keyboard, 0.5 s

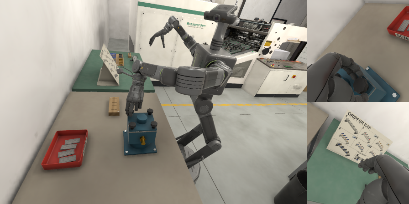R 71 276 1330, 0 100 0, -100 0 2, 96, tips 15 -12 123, 21 106 124, 4 106 125, -13 107 122, -28 104 102. L -55 460 607, -1 100 0, 11 0 99, 35, tips 15 -22 124, 23 -72 126, 7 -72 125, -10 -40 66, -21 -39 59. Base. Camera 641, 7 54 84, 99 -13 0

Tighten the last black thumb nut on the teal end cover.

R> a1 L> a1 q26 x22 thumb 1 -4 -1 index 0 5 -1 middle 0 3 -1
